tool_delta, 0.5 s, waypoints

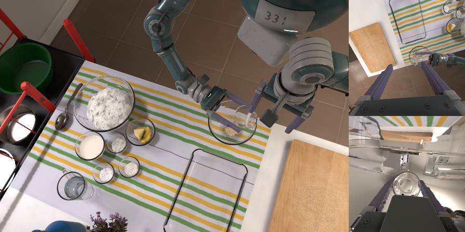R 148 819 322, 77 -12 -63, 63 0 77, 69. L 171 616 242, -3 100 -1, -83 -2 56, 80. Camera 970, -7 92 38, 100 8 0

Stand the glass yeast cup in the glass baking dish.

R504495500505528474495
